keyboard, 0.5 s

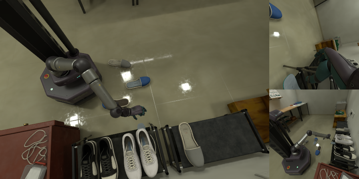R 15 987 177, 40 86 -32, 78 -13 61, 54, tips 15 -1 124, 15 94 125, 6 43 74, -10 40 66, -22 39 59. Base. Camera 1308, -3 93 36, 100 3 0

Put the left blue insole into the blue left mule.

> a1 f65 s36 k5 e18 j2
